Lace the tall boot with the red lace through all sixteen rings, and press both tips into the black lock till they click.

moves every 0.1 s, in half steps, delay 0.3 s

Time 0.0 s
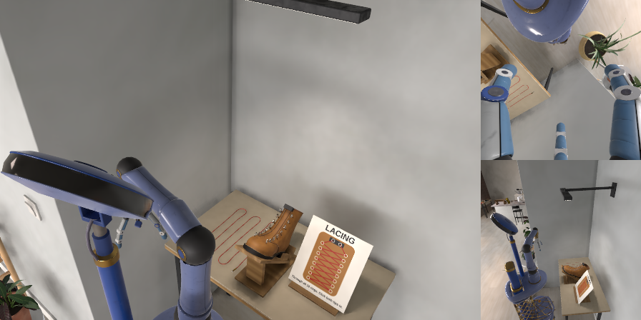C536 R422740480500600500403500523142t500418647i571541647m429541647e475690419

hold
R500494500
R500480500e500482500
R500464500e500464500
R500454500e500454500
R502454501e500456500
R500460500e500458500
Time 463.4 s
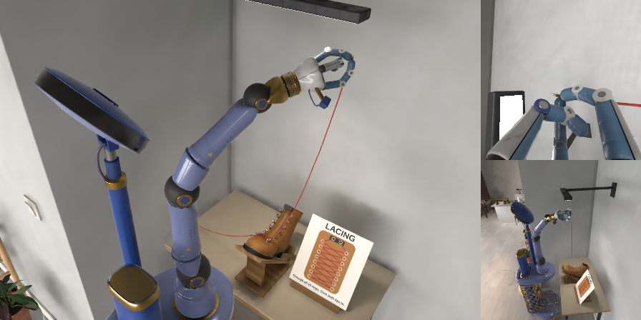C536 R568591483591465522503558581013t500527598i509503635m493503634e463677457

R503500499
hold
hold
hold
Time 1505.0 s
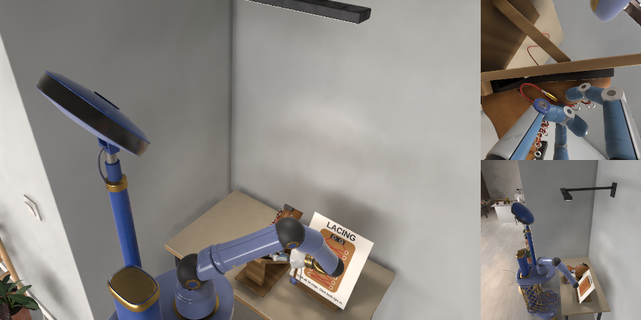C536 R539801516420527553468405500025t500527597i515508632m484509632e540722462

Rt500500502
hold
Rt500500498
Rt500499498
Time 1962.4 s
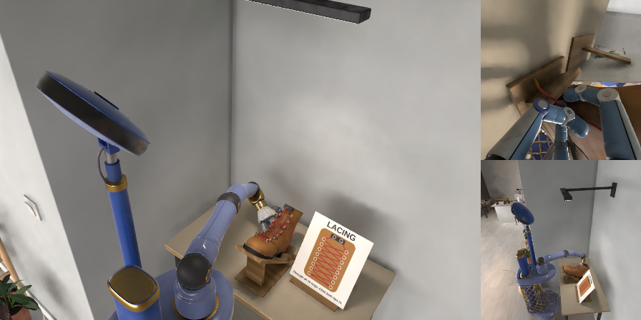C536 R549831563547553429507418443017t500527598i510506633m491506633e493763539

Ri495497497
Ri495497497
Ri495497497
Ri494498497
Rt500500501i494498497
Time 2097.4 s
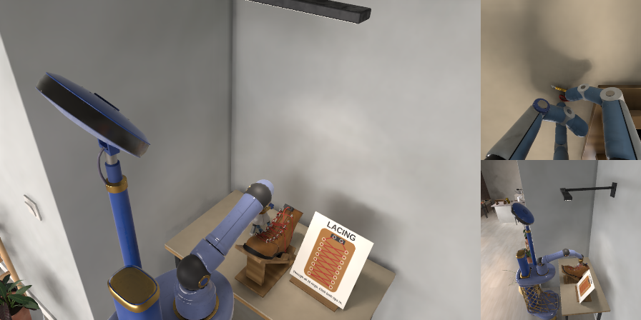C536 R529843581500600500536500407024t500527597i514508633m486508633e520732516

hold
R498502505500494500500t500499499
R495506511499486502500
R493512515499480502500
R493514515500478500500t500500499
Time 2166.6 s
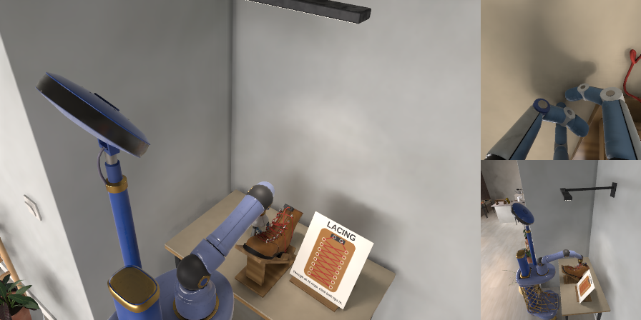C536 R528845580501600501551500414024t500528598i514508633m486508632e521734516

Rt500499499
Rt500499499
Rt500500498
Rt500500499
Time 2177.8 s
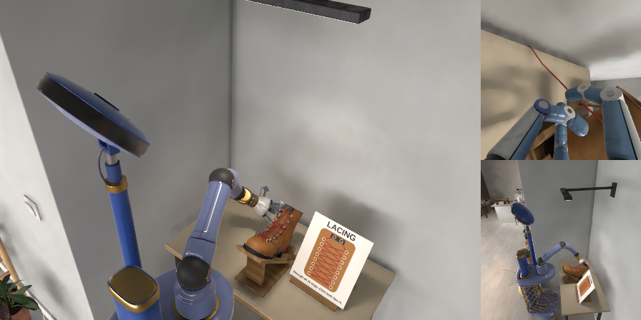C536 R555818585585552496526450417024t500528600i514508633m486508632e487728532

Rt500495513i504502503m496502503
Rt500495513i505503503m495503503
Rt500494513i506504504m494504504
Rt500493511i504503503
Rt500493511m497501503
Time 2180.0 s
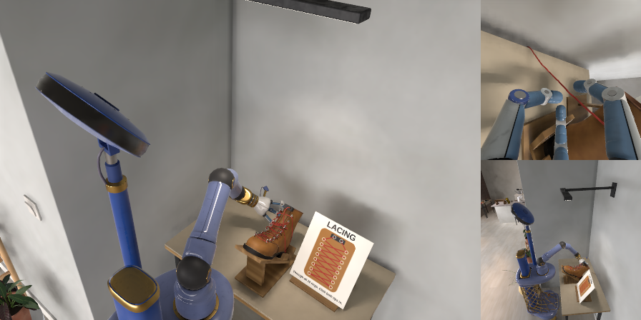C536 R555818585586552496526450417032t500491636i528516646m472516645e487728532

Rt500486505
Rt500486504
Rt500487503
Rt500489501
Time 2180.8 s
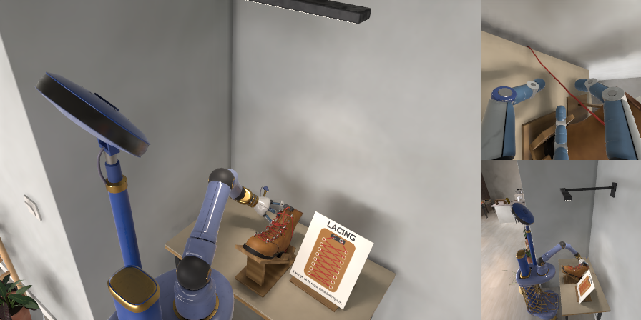C536 R555818585585552496526450417055t500460647i529517647m471517646e487728532

R529516498
R529518498
R529516498
R527514499
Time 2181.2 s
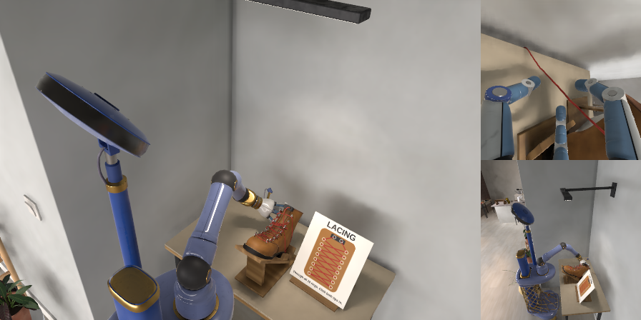C536 R561822585585552496526450417059t500455647i529517647m471517646e490732533

R518508499
hold
hold
R500500500i497498500m503498501
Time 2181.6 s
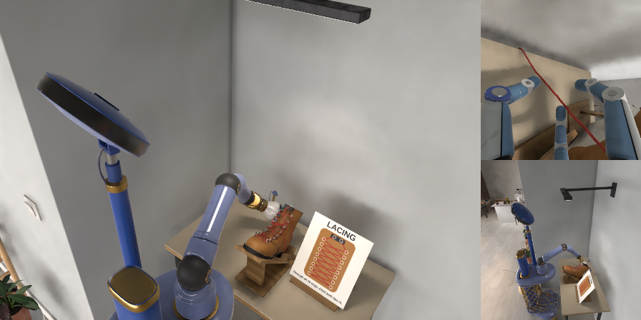C536 R567825585586552496526450417059t500455647i529517647m471517646e493735534

Ri497498501
Ri493496499m507496499
Ri492496498m508496498
Ri492495498m508496498
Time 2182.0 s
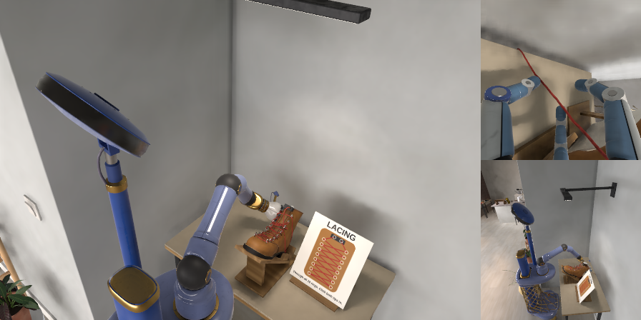C536 R567825585586552496526450417056t500455647i528516647m472516647e493735534

Ri493496498m507496498
Ri494496498m506496498
Ri494496498m506496498
Ri494497498m506497498
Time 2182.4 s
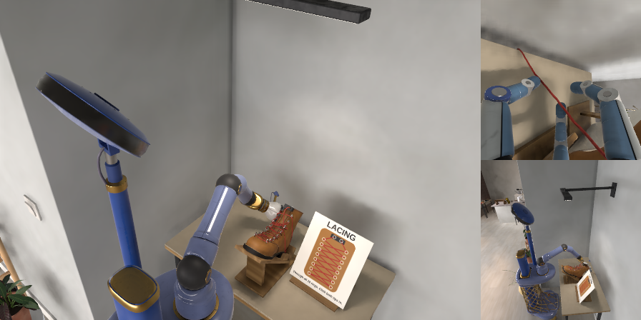C536 R567825585586552496526450417045t500455647i520512645m480512645e493735534

Ri494497499m506497499
Ri494497498m505497498
Ri494497498m505497498
Ri496498500m504498500
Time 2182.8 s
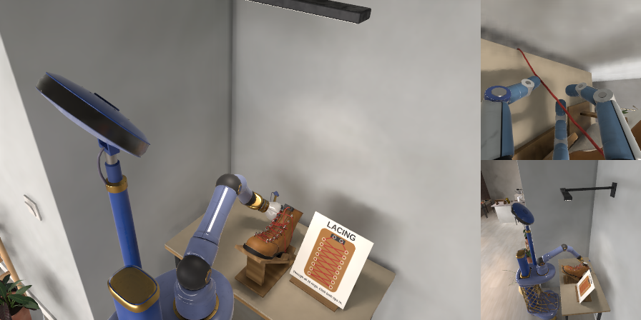C536 R567825585586552496526450417034t500455647i513508643m487508643e493735534

Ri494497498m505497498
Ri494496497m505497498
Ri494496496m506496497
Ri493496496m506497497
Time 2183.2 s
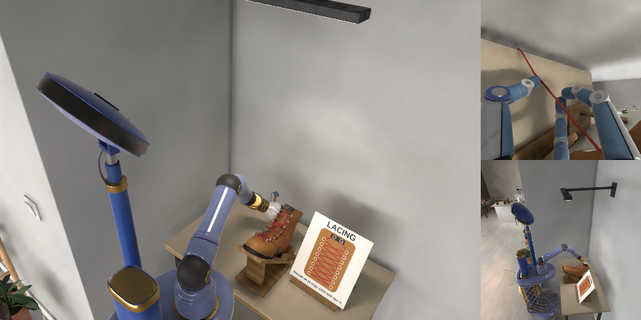C536 R567825585586552496526450417026t500455647i508505642m492505642e493735534

Rm507498497
Rm507498497
Ri493498496
Rm507498496
Rm508498496
hold
Ri492499496
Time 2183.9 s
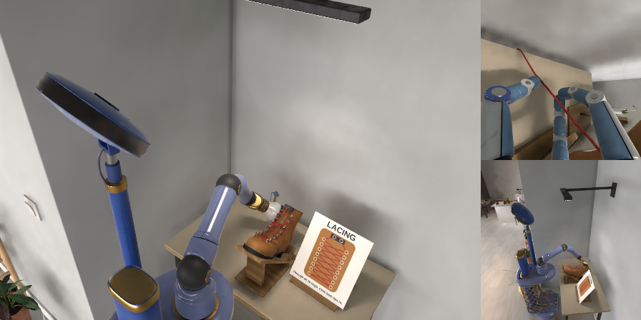C536 R567825585586552496526450417022t500455647i506500641m494500641e493735534

Ri492499496
R498498499
R489494500
R479488502
R473484501
R473482501
R473484501500500500500
R473486501
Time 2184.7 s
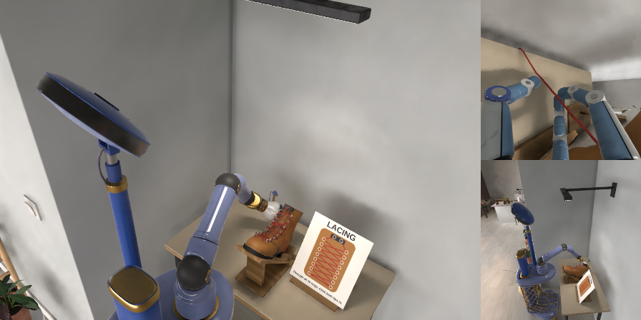C536 R564824585586552496526450417022t500455647i506500641m494500641e491733533

R472488503500498504500
R472490505500498511500
R472494505498498514500
R471498507498498519500
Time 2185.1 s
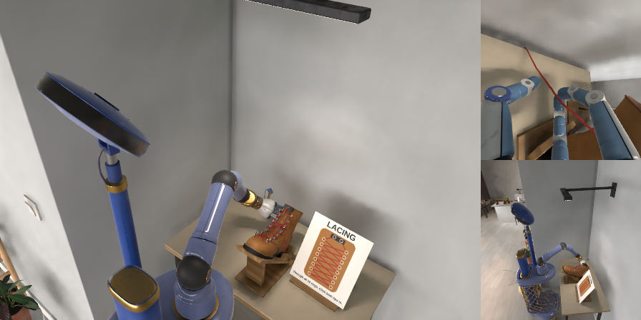C536 R558820585585552497527451417022t500455647i506500641m494500641e489729532

R471498507498496519500
R473498506498496519500
R473500507498496519500
R471500507500496520500i492499496m508498496
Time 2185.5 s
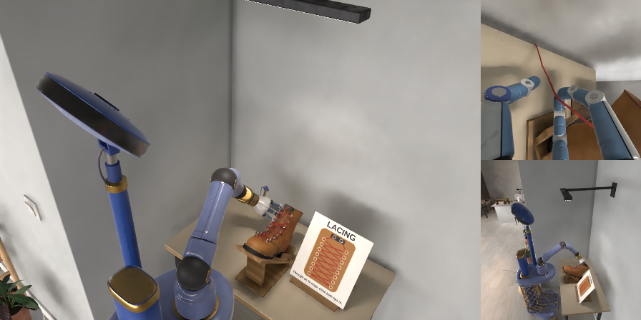C536 R552820587579561498534453418021t500455647i506500641m495500641e490725530

R471500507500498520500
R471500507498498519500
R473500507498496519500
R473500507498496519500m509499495
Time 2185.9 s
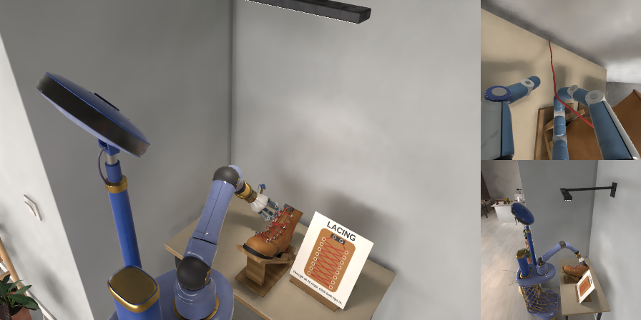C536 R545820588570571500543458420022t500455647i506500641m494500641e492722527

R472500505498496519500
R471502507500496520500
R471502507499496522500
R473500507497496521500
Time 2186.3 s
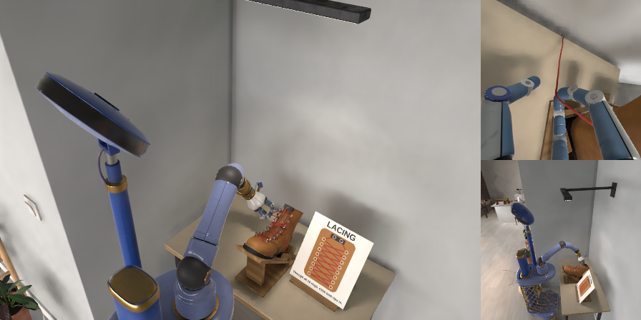C536 R539820589560580500550463422021t500455647i506500641m495500641e495720525

R471500507497496521500
R469502506498496523500
R468504508500496524500
R468504508498496523500
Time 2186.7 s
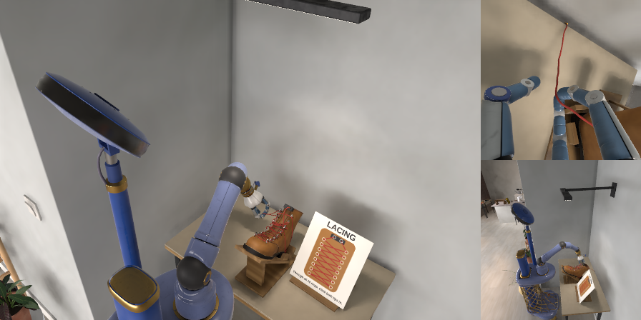C536 R532821591548588501558470424021t500455647i506500641m495500641e498720523

R468504508497496525500
R468506508497496525500
R471506507498496523500
R469504506498496523500
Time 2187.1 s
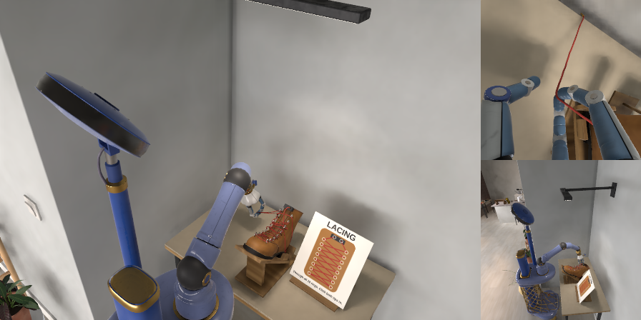C536 R525822593532595501564479426021t500455647i506500641m495500641e503721522

R469506506499494526500
R470506508500494524500
R471506507499496522500
R473504506498496519500
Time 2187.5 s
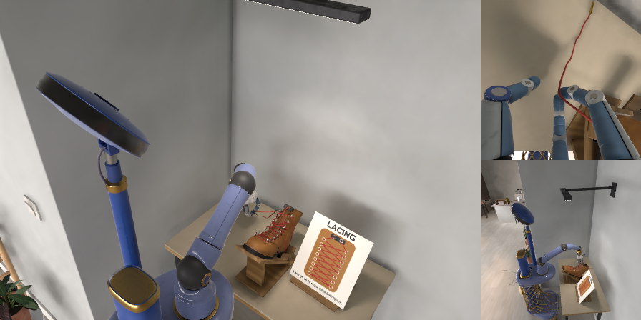C536 R518823594515599501570490429021t500455647i506500641m495500641e507725521

R483502503499498513500
hold
hold
hold
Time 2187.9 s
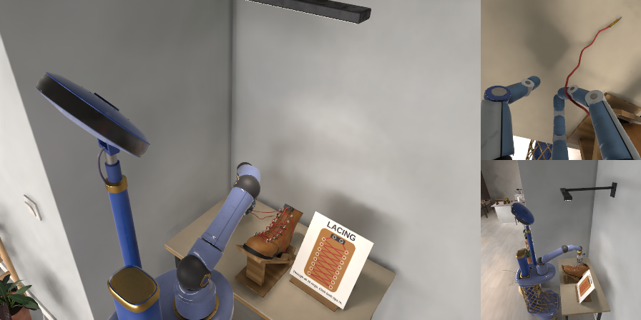C536 R511824596501600500573500431021t500455647i506500641m495500641e510728522

hold
hold
hold
hold
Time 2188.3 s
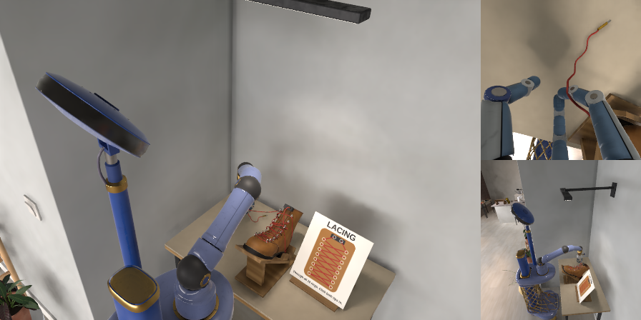C536 R511824596500600500573500431021t500455647i506500641m495500641e510729521

hold
hold
hold
hold
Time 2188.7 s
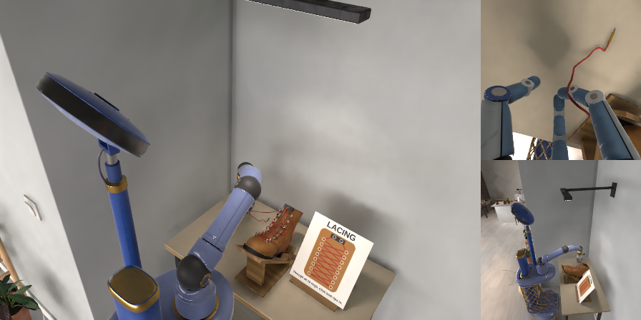C536 R511824596500600500573500431021t500455647i506500641m495500641e510729521

hold
hold
hold
hold
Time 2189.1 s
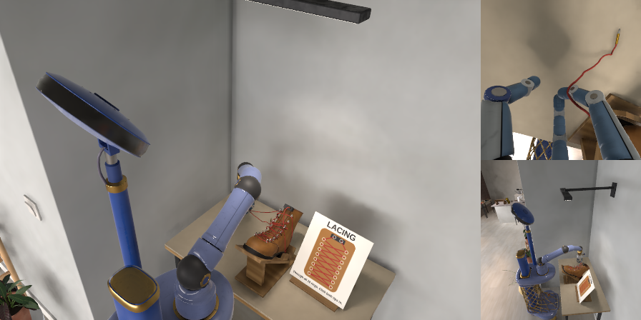C536 R511824596500600500573500431021t500455647i506500641m495500641e510729521

hold
hold
hold
hold
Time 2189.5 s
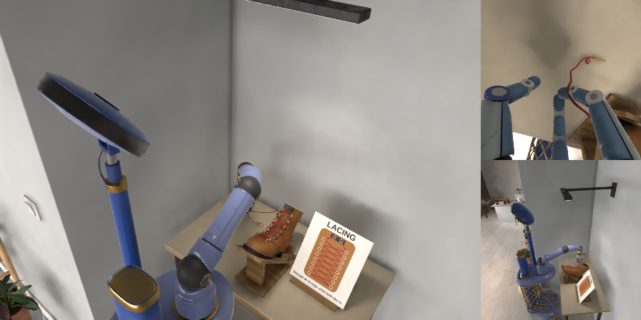C536 R511824596500600500573500431021t500455647i506500641m495500641e510729521

hold
hold
hold
hold
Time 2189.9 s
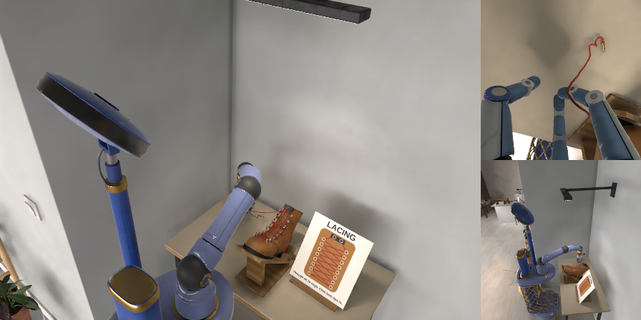C536 R511824596500600500573500431021t500455647i506500641m495500641e510729521

hold
hold
hold
hold
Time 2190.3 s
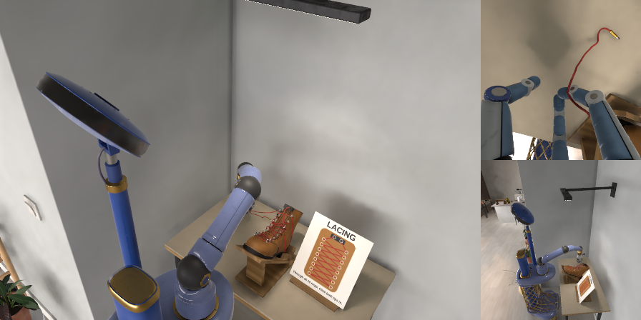C536 R511824596500600500573500431021t500455647i506500641m495500641e510729521

hold
hold
hold
hold
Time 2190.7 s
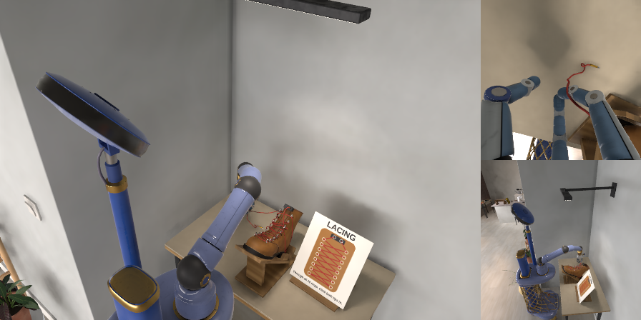C536 R511824596500600500573500431021t500455647i506500641m495500641e510729521

hold
hold
hold
hold
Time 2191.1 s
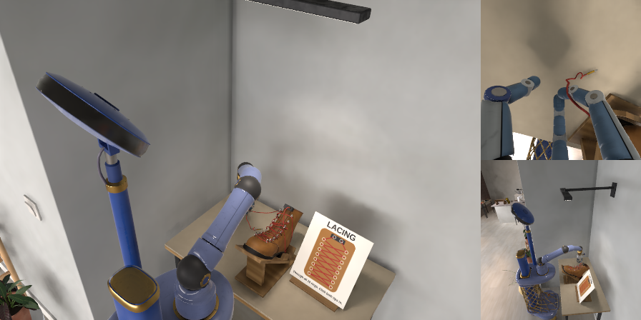C536 R511824596500600500573500431021t500455647i506500641m495500641e510729521

hold
hold
hold
hold
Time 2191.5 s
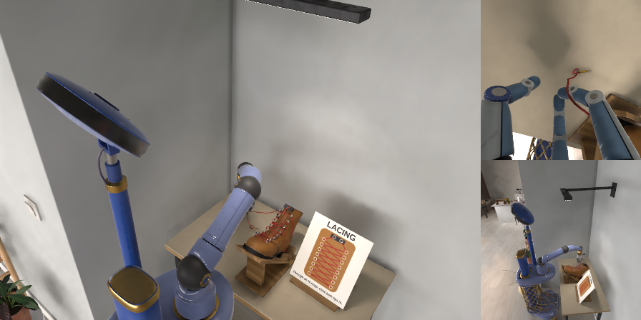C536 R511824596500600500573500431021t500455647i506500641m495500641e510729521

hold
hold
hold
hold
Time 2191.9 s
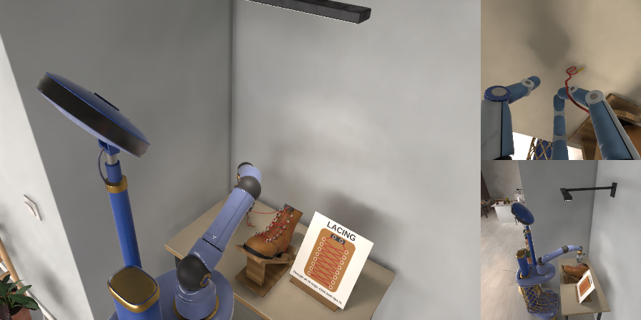C536 R511824596500600500573500431021t500455647i506500641m495500641e510729521

hold
hold
hold
hold
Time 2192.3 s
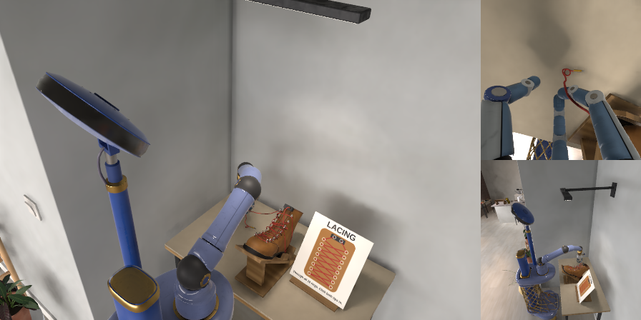C536 R511824596500600500573500431021t500455647i506500641m495500641e510729521

hold
hold
hold
hold
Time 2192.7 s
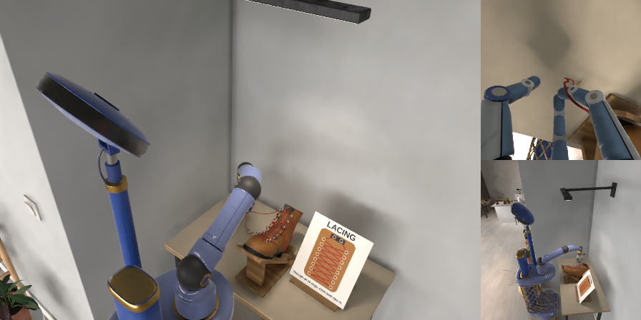C536 R511824596500600500573500431021t500455647i506500641m495500641e510729521

hold
hold
hold
hold
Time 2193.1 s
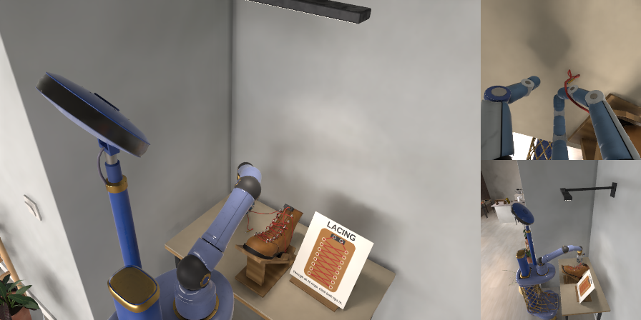C536 R511824596500600500573500431021t500455647i506500641m495500641e510729521

hold
hold
hold
hold
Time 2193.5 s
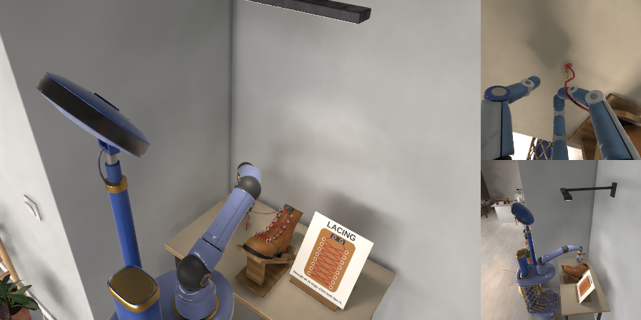C536 R511824596500600500573500431021t500455647i506500641m495500641e510729521

hold
hold
hold
hold
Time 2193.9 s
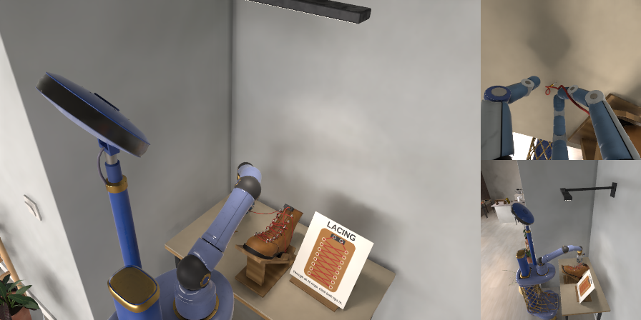C536 R511824596500600500573500431021t500455647i506500641m495500641e510729521

hold
R491490500506494496500
R481482503512488492500
R476478505515484491500e483458484
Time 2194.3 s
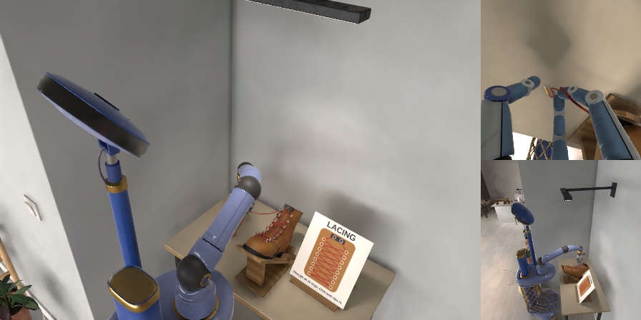C536 R511824596500600500573500431021t500455647i506500641m495500641e510729521

R478478505517484492500e483460484
R478478505517484492500e484462482
R478478505515484491500
R478480505515484491500
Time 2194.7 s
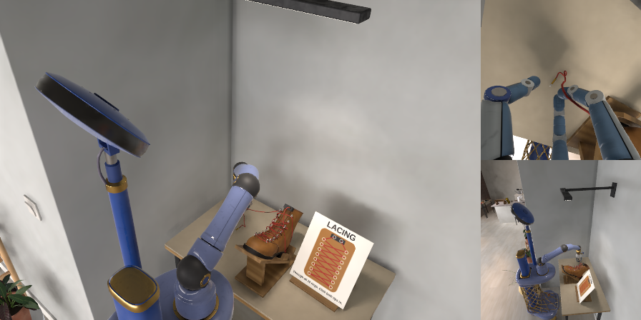C536 R507821597505599509579502438021t500455647i506500641m495500641e507721518

R478480505517484492500
R476480505515486491500
R476482505512488492500
R475484506511488494500
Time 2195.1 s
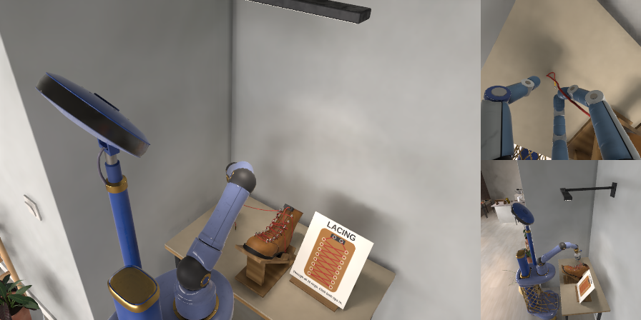C536 R503816598509597521586503448021t500455647i506500641m495500641e504714515

R475484506511488494500
R473482506510490493500
R473484507510490493500
R475486506509490495500
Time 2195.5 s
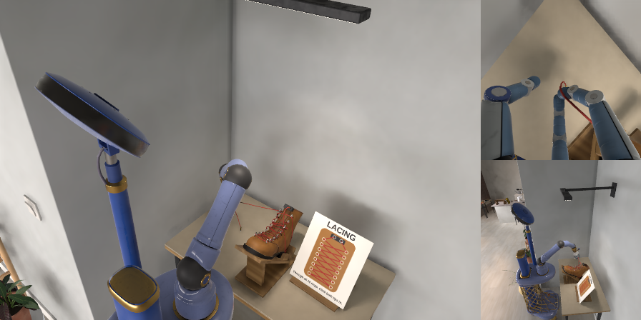C536 R497812600512594533591503458021t500455647i506500641m495500641e500709513

R475484506511490496500
R475484506511490494500
R478486505509492495500
R488492503503496497500
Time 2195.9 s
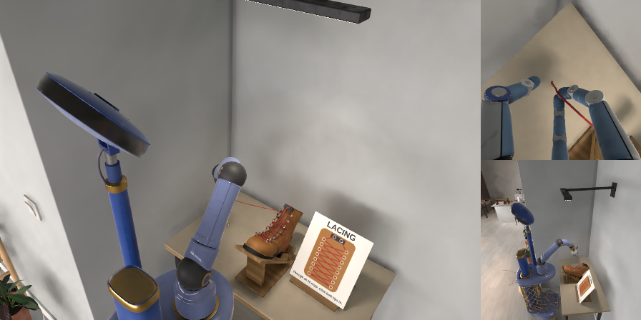C536 R492809602514591539593501464021t500455647i506500641m495500641e495705511

hold
hold
hold
hold
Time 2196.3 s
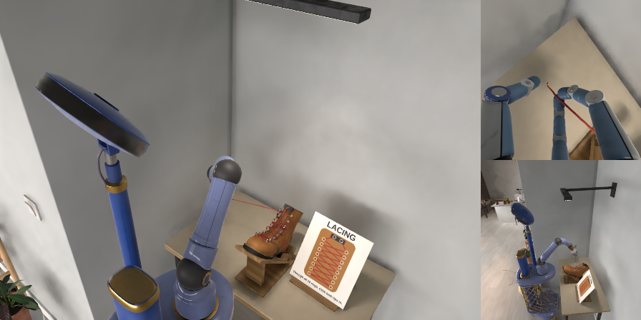C536 R488806603514589544595500468021t500455647i506500641m495500641e492703511

R500500500
hold
hold
hold
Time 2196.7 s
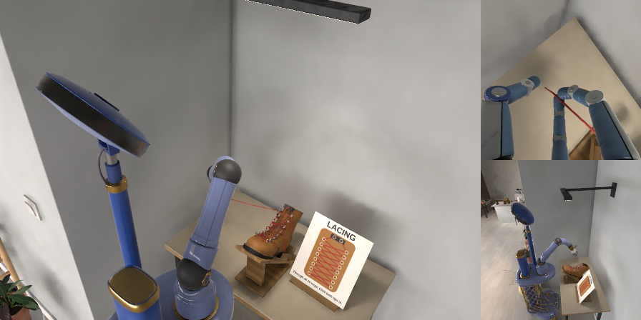C536 R488807603514589544595500468021t500455647i506500641m495500641e492703511

hold
hold
hold
hold
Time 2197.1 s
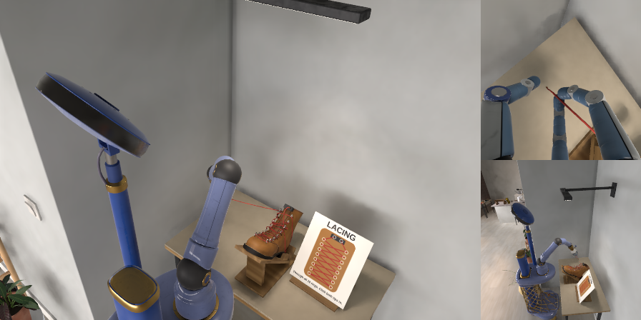C536 R488807603514589544595500468021t500455647i506500641m495500641e492703511

hold
hold
hold
hold
